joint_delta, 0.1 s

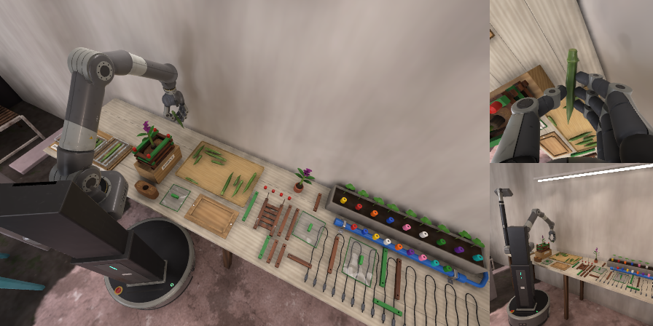R joints 26 37 -2 91 -15 61 17, 591 -281 219, 0 0 -100, 47 -88 0, 12, tips 0 -20 176, 30 16 178, 0 16 179, -30 16 178. Torso joints 836. Base. Camera -421 -517 1139, 57 -11 -81, -10 -99 6

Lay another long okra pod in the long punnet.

R438495495491498518648488t500506498i500498499m500496499r500498499 B500500500
